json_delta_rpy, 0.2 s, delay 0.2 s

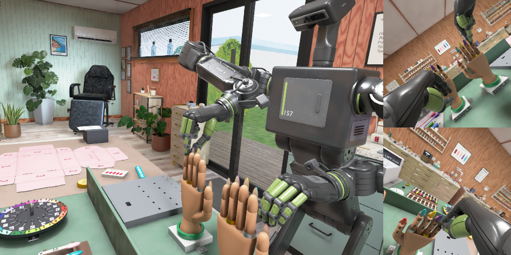R 522 -18 1035, 39 0 -92, 90 -19 38, 0, tips 16 40 124, 17 51 125, 6 45 63, -10 43 56, -22 42 51. L 451 177 940, 63 -19 -75, -72 21 -66, 8, tips 15 -36 124, 21 -58 125, 4 -58 125, -12 -58 122, -28 -60 109. Camera 858 461 1218, -57 -80 -21, -82 57 6

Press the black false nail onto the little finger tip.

{"right": {"position": {"x": -0.6, "y": 0.1, "z": -1.1}}, "left": {"position": {"x": -0.5, "y": 0.0, "z": 0.2}}}
